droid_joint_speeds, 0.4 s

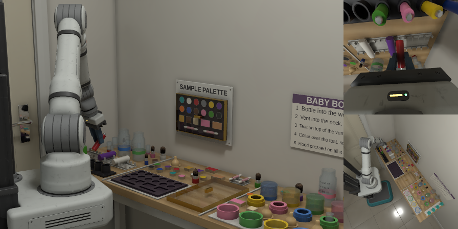R joints -64 34 109 -33 24 -105, 354 489 86, 32 15 -93, -31 95 5, 20. Torso joints 527. Base. Camera -371 -1378 613, 48 85 -21, 87 -50 0

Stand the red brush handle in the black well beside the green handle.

[-0.16, -0.14, 0.49, -2.05, 0.13, 2.12, 1.00, 0.000, 0.000, 0.000, 0.000]
